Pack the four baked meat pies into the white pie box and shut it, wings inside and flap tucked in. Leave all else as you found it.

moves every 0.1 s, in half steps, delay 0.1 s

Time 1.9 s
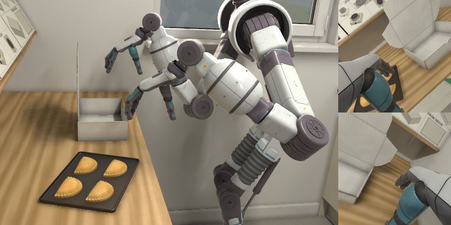C520 R457616702501600500400501499119t521486652i530630654m506630655e545654701 L494618573499600500600501500119t521514652i530370654m506370654e615620545

hold
R500490500 L500492500
R500470500500500503500e499474496 L499474498500500503500e499480498
R497448500e503452495 L497452500e499462498
R500434500500500503500e506436495 L500438500500500503500e497448497
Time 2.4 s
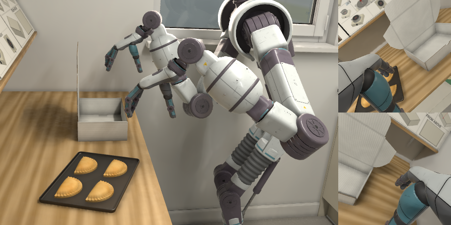C520 R456610702499600500400499499119t521486652i530630654m506630655e544649700 L493613573498600500600502500119t521514652i530370654m506370654e615617544

R501444502e509440498 L501442502e497450497
R500452500e513444500 L501450502e500452497
R499462498e521448501 L500460500e502454499
R502482499500500497500e535456505 L500480500500500497500e508460504
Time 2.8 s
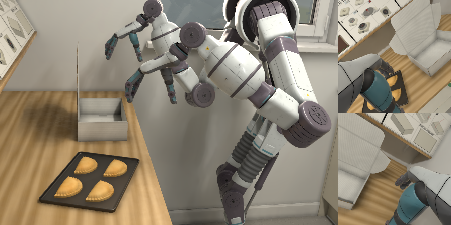C520 R456599702499600500400499499119t521486652i530630654m506630655e546636700 L493602573497600500600503500119t521514652i530370654m506370654e614606543

R503506500e533478506 L502502499e508476504
R501512502e520496502 L503508500500500497500e507492502
hold
R499494498
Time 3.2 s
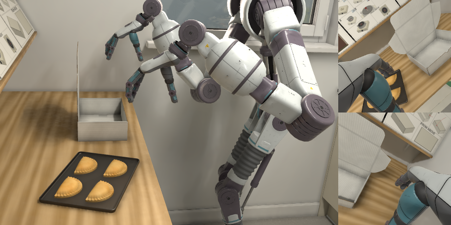C520 R457601702501600500400501499119t521486652i530630654m506630655e551634700 L494603573500600500600500500119t521514652i530370654m506370654e616603544

R499494498500500500500
hold
L500498500 B497503500
B492510501
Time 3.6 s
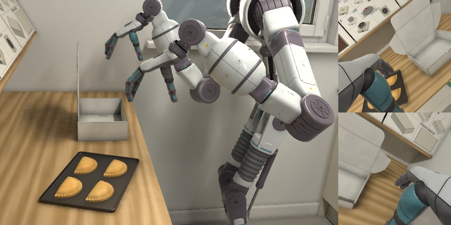C520 R457600702501600500400501499119t521486652i530630654m506630655e551633700 L494602573500600500600500500119t521514652i530370654m506370654e616603544

B486517501
B481524501
B476529501
B473533502
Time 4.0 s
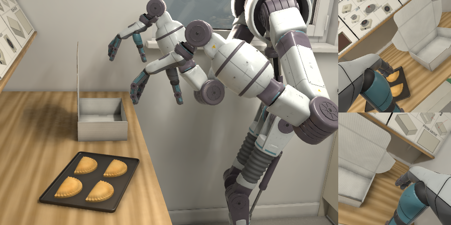C520 R464600692501600500400501499119t521486652i530630654m506630655e558633691 L501602563500600500600500501119t521514652i530370654m506370654e623603535

B471535502
B470536502
B471535502
B473533502
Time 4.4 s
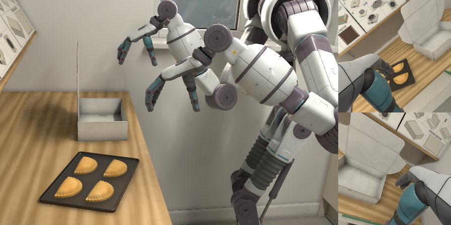C520 R477600677501600500400501499119t521486652i530630654m506630655e570633676 L515602548499600500600501501119t521514652i530370654m506370654e637603520

B476530501
B479525501
B484519501
B490512501
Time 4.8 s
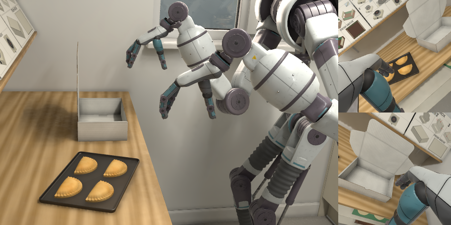C520 R486600665501600500400501498119t521486652i530630654m506630655e579634665 L524602537499600500600501502119t521514652i530370654m506370654e646603510

hold
hold
hold
B500501500
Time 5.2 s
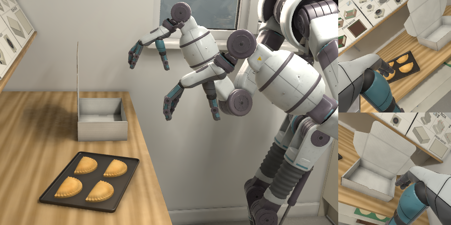C520 R486600665501600500400501498119t521486652i530630654m506630655e580634664 L525602536499600500600501502119t521514652i530370654m506370654e647603509

hold
hold
hold
hold
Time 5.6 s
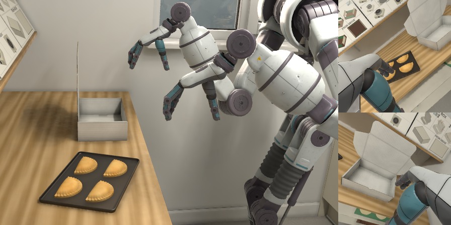C520 R487600664501600500400501498119t521486652i530630654m506630655e580633664 L525602535499600500600501502119t521514652i530370654m506370654e647603508

hold
Lm500501500
Li497500500m500518500
Li494500500m501556481
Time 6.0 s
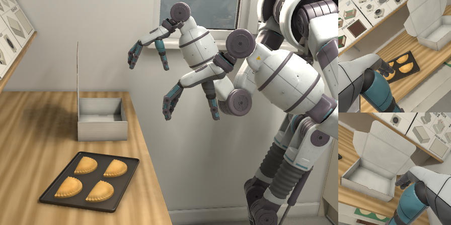C520 R486600664501600500400501498119t521486652i530630654m506630655e580633664 L525602536499600500600501502119t521514652i529370654m506375655e647603508

Li493500499m502566457
Li495500499m502550443
Lm502521459
hold
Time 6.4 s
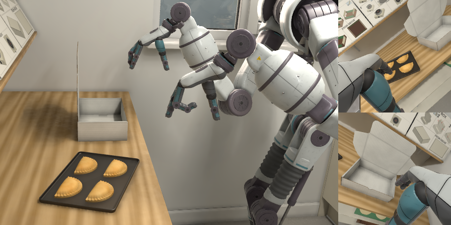C520 R486600664501600500400501498119t521486652i530630654m506630655e580633664 L525602536499600500600501502086t521514652i522371653m508445599e647603508

Lm500501494
Lm500500498
hold
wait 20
R477510519502496506500e488518551 L483514504500502500500t500497501i499510502
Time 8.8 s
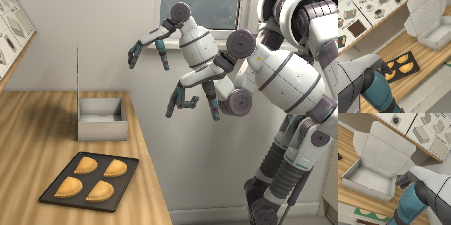C520 R486600664501600500400501498119t521486652i530630654m506630655e580633664 L525602536499600500600501502085t521514652i522371653m508446593e647603508

R452520539506494513500e476532607 L462528507t500494501i499513502
R430530559507492518500e471540652 L446540510500504497500t500491501i500515501
R419530566505490522500e473532674 L440540512500506497500t500490500i500512500
R415530566506488523500e478520688 L439544514500506497500t500490500i500511500
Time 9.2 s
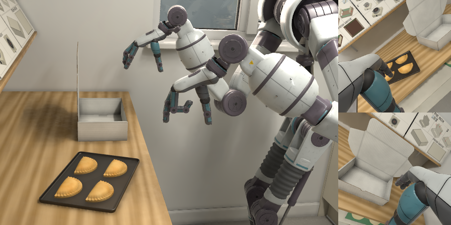C520 R476604672492600504401492494119t521486652i530630654m506630655e574640691 L518608537501600500600499499069t522506653i521386654m508446593e641601506

R415528561505486525500e483506689 L438546512499506498500t500490500i500506500
R413524558503486526500e485490688 L436546510499506498500t500490500i500505500
R409526556503486526500e489480674 L435550512500506500500t500494500
R404522552502486524500e491478626 L433550513500506500500i500505500m500500499
